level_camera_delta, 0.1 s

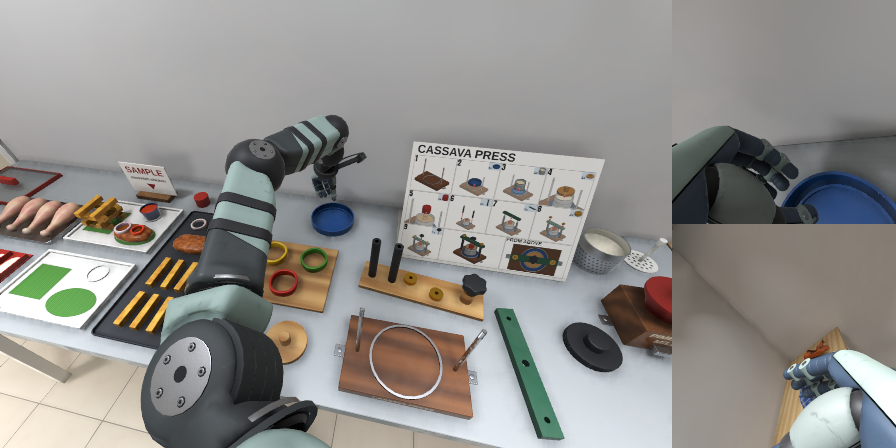R 544 112 -60, 43 -6 90, 90 10 -42, 81, tips 13 -10 103, 18 89 104, 3 90 105, -11 90 102. L -18 540 681, 20 98 -9, 49 -18 -85, 24, tips 13 -21 105, 18 -58 105, 3 -57 105, -10 -58 102. Base. Head 52 44. Camera 614, 0 70 72, 100 0 0

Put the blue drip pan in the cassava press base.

R500500500500500500500 L494507510501498504501t500500500i500500500m500500500r500500500 B500500500
